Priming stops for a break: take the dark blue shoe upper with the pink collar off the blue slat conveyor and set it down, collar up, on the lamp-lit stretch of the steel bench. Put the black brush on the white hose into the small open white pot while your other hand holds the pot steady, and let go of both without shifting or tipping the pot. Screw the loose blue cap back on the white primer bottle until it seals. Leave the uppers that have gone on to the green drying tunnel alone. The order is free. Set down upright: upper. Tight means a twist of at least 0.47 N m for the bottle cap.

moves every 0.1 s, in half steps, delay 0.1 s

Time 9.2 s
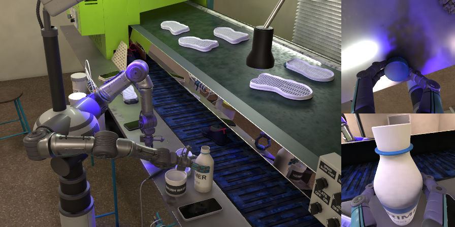C526 R534712564594528521522500402062t500464597i508537597m492537597e445677540 L478738619500600500487500401029t500519595i508480596m492478597e467641629

R500498500 L498498500500498500500
R500496500 L498490498500488500500
R500492500500498500500 L500478498500472500500
R498482502 L504458499500444500500e471470520
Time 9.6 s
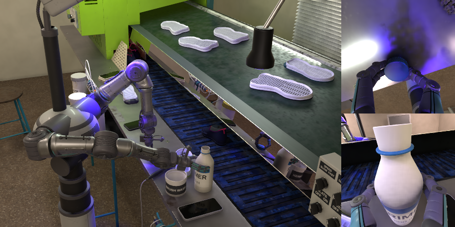C526 R534712564594528521522500402061t500465596i508537597m492537597e445677540 L477737619500600500490500400029t500519595i508480596m492478597e466640629

R499472504500496500500 L508440500500420500500e458460525
R495466507500496500500 L516428499500406500500e453462532
R494460509500494500500 L526424497500400500500e458472543
R493460516500494498500 L538422495500398500500e467486549
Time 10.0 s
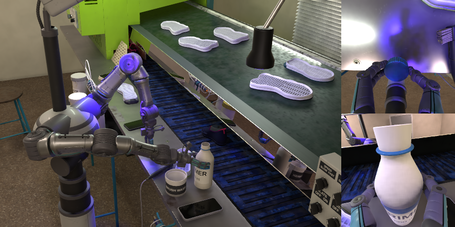C526 R533707565593528523524500403061t500465596i508537597m492537597e445673539 L479726619500600500542500409029t500519595i508480596m492478597e458633634

R490464522500494498500 L548422495500396500500e481498547
R483470528500494500500 L554422493500396500500e491504538
R480476531500494500500 L554424493502396500500e500510529
R472482534500494500500 L553424491502396500500e508514519
